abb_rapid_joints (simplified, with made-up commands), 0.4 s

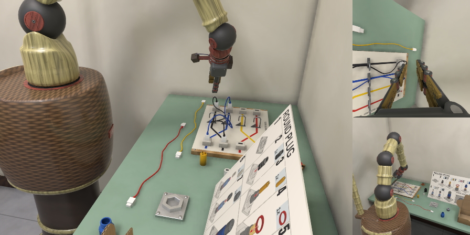R joints -2 25 30 97 62 45 -50, 570 196 136, 1 63 -78, 0 78 63, 32. Torso joints 254. Camera 468 -887 531, -4 89 -45, 100 4 0
MoveAbsJ [-2.2,25.2,30.1,96.9,62.2,45.2,-49.8], v10, fine, tool0;
g_MoveTo 31.6;
Set_torso [254.4];

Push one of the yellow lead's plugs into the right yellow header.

MoveAbsJ [-5.3,24.2,33.3,94.9,64.3,45.1,-66.7], v100, fine, tool0;
